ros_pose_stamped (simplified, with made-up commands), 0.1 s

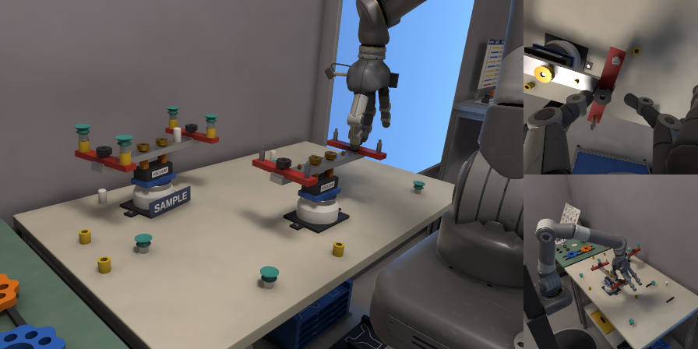R 449 -255 173, 0 0 -100, 28 -96 0, 50, tips 0 -41 177, 30 124 157, 0 33 178, -30 124 157. Base. Camera -73 634 428, 64 -68 -34, -71 -70 6
pose: {position: {x: 0.4490, y: -0.2555, z: 0.1732}, orientation: {x: 0.990, y: 0.142, z: 0.001, w: 0.001}}
gripper: {position: 0.0502}
thumb: {thumb_x: 0.0000, thumb_y: -0.0410, thumb_z: 0.1770}
index: {index_x: 0.0303, index_y: 0.1242, index_z: 0.1572}
middle: {middle_x: 0.0000, middle_y: 0.0325, middle_z: 0.1779}
ring: {ring_x: -0.0303, ring_y: 0.1243, ring_z: 0.1573}
base: {forward: 0.0000, left: 0.0000, turn_left: 0.000}

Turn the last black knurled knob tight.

pose: {position: {x: 0.4609, y: -0.2528, z: 0.1734}, orientation: {x: 0.990, y: 0.141, z: 0.001, w: 0.000}}
gripper: {position: 0.0480}
thumb: {thumb_x: 0.0000, thumb_y: -0.0374, thumb_z: 0.1765}
index: {index_x: 0.0303, index_y: 0.1236, index_z: 0.1578}
middle: {middle_x: 0.0000, middle_y: 0.0328, middle_z: 0.1778}
ring: {ring_x: -0.0303, ring_y: 0.1241, ring_z: 0.1575}
base: {forward: -0.0001, left: 0.0000, turn_left: 0.000}
